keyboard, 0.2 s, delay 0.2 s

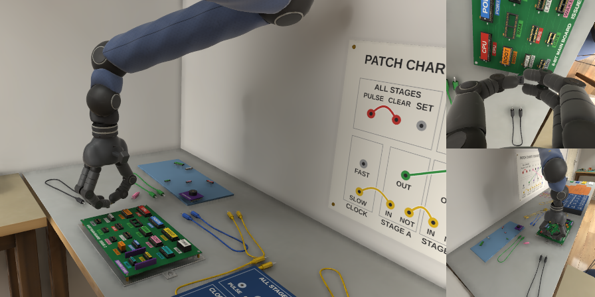R -269 460 977, 0 100 1, -72 1 -69, 6, tips 0 -15 158, 15 14 160, -15 14 160. Camera 507, 1 30 95, 100 -4 0

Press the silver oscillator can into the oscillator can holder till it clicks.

> a3 f4 s10 e2 x6
